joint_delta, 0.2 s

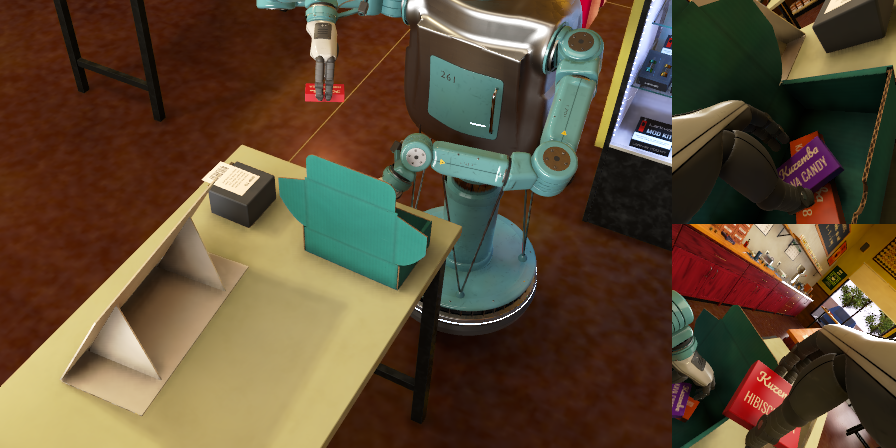R joints 112 45 -65 108 78 -74 35, 548 -126 361, 23 14 -96, 82 50 27, 59, tips 15 -8 124, 21 66 125, 4 68 125. L joints 81 20 -75 89 48 -67 39, 589 7 68, 0 -1 -100, -87 50 0, 62, tips 15 -8 125, 21 -85 125, 4 -86 125. Torso joints 233. Base. Camera 1690 704 1385, -58 -41 -71, -57 82 -1

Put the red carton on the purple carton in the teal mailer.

R464458471492463520516485t500509502i499493498m500498499 L536532526566512448564501t500501500i500500500m500500500 T498 B500500500
